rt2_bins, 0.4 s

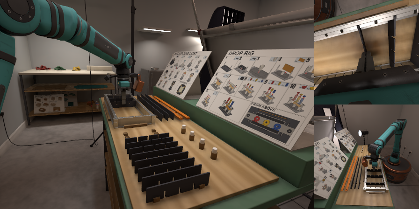R 638 502 49, 0 0 -100, 17 98 0, 2. Camera 314 -360 299, 52 81 -27, 85 -53 5

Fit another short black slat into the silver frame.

0 127 128 128 128 128 128 209
